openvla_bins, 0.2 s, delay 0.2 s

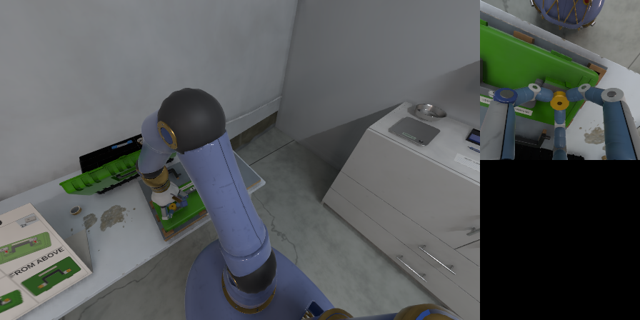R -260 187 709, 0 68 73, -88 35 -33, 22, tips 0 -20 132, 16 9 133, -17 9 132. Base. Camera 725, 0 -68 -73

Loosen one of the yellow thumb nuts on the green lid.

129 128 127 130 66 62 14 128 128 128 128 128 128 128 128 128 128 128 128
